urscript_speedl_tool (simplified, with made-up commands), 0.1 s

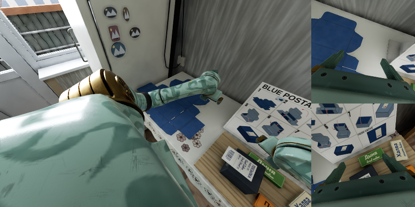R 440 428 131, 56 78 27, 43 1 -91, 110. L 297 434 445, 43 79 44, 71 0 -71, 110. Base. Head 67 48. Camera 1336, 0 74 67, 100 0 0

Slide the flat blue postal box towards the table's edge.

right: speedl(in_tool([0.001, 0.004, 0.000, 0.00, 0.00, 0.00]), a=5)
right: rq_move(0)
left: speedl(in_tool([0.000, 0.000, 0.000, 0.00, 0.00, 0.00]), a=5)
left: rq_move(0)
set_base([-0.055, 0.143, 0.16])
set_head([0.00, 0.00])
